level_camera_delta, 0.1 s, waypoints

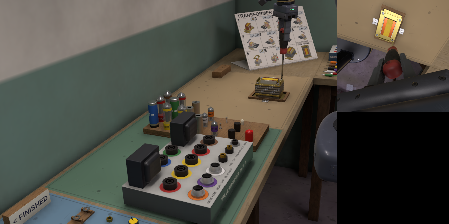R 425 291 1442, 1 100 1, -16 -1 99, 33. Base. Camera 1329, -2 37 93, 100 7 0

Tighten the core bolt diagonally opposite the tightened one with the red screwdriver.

R500506500500509500491 B500501500
